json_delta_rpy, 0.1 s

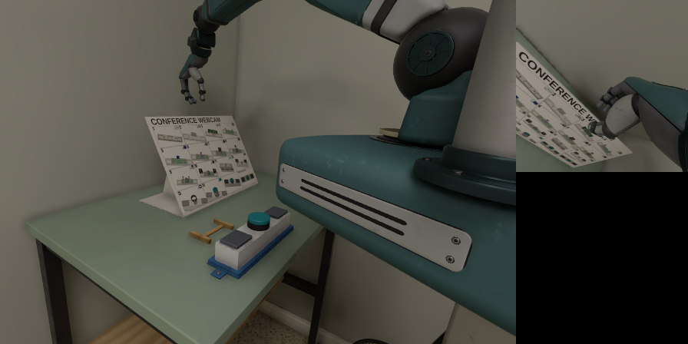R 763 58 1124, -15 -27 -95, 88 41 -25, 32, tips 15 23 124, 21 70 125, 4 71 125. Base. Camera -107 387 1133, 79 -55 -26, -55 -83 8

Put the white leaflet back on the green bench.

{"arm": {"position": {"x": -6.1, "y": -0.2, "z": 3.9}, "rotation": {"roll": 0.0, "pitch": -0.2, "yaw": 0.0}, "grip": 0.63, "thumb": {"thumb_x": 0.0, "thumb_y": -4.5, "thumb_z": 0.0}, "index": {"index_x": 0.0, "index_y": 4.5, "index_z": 0.0}, "middle": {"middle_x": 0.0, "middle_y": 4.5, "middle_z": 0.0}}}
